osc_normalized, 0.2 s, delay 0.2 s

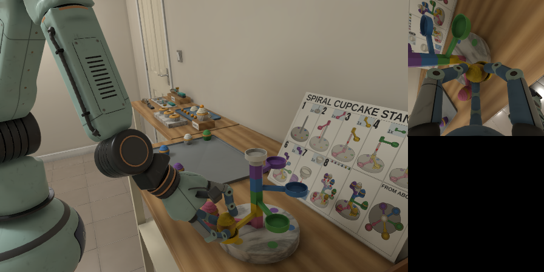R 371 -314 982, 67 -5 -74, -74 6 -67, 36, tips 0 -25 146, 22 13 147, -24 13 147. Base. Camera 140 -759 1344, 39 86 -33, 90 -44 -8

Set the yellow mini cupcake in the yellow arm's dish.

[0.001, -0.002, 0.002, 0.000, 0.000, 0.000, 0.70, 0.000, 0.000, 0.000, 0.000, 0.000, 0.000, 0.000, 0.000, 0.000, 0.000, 0.000, 0.000]
